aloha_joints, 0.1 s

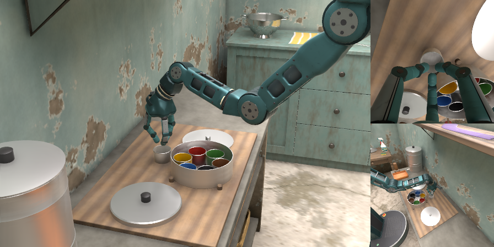R joints 1 34 73 17 -71 155, 623 20 92, 0 0 -100, -92 -40 0, 14, tips 0 -16 153, 13 8 153, -13 8 152. Torso joints 670. Base. Camera -213 1035 758, 53 -73 -42, -81 -59 -1
[0.018, 0.590, 1.279, 0.289, -1.235, 2.705, 0.10, 0.000, -0.016, 0.153, 0.013, 0.008, 0.153, -0.013, 0.008, 0.152, 0.670, 0.000, 0.000, 0.000]

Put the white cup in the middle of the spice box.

[0.016, 0.585, 1.244, 0.292, -1.195, 2.695, 0.25, 0.000, -0.029, 0.153, 0.025, 0.015, 0.153, -0.025, 0.015, 0.152, 0.670, 0.000, 0.000, 0.000]
